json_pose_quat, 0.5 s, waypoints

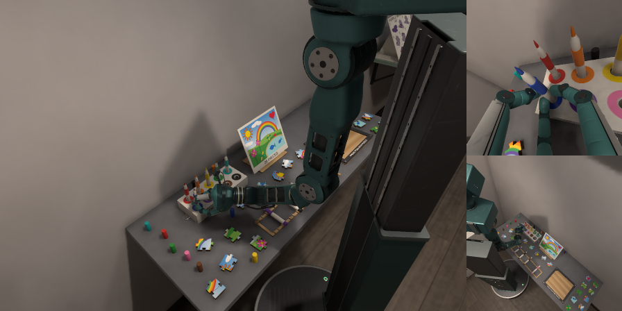R 461 -114 71, 88 -11 -46, -46 -42 -78, 14, tips 0 -14 151, 17 10 153, -10 6 151. Base. Camera 204 564 873, 12 -76 -64, -99 -11 -7
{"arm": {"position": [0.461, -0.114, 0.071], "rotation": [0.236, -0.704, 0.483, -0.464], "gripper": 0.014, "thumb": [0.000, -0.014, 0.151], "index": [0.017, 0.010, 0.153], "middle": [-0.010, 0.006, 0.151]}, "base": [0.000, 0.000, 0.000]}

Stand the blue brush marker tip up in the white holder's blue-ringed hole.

{"arm": {"position": [0.461, -0.115, 0.073], "rotation": [0.234, -0.705, 0.483, -0.464], "gripper": 0.022, "thumb": [0.000, -0.020, 0.151], "index": [0.022, 0.012, 0.153], "middle": [-0.017, 0.010, 0.151]}}
